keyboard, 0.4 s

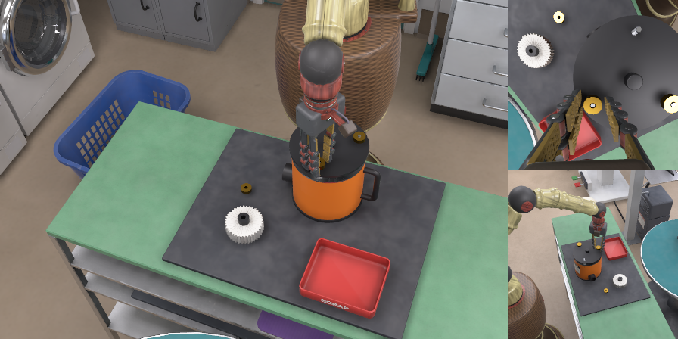R 68 1042 863, 0 100 0, 77 0 63, 35. Base. Camera 2124, -5 78 63, 100 7 0

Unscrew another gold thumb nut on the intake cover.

> e30 x18
